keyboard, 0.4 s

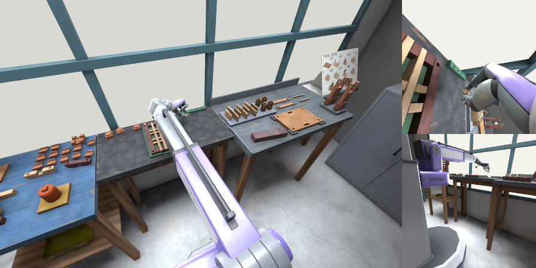R -89 586 804, 61 78 13, 7 -22 97, 0, tips 14 36 122, 16 61 122, 7 32 70, -8 29 64, -17 31 56. Base. Camera 1487, 0 68 73, 100 0 0

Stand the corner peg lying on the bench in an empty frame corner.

> d3 s22 i13 e9 j7 thumb 0 -4 2 index -1 3 1
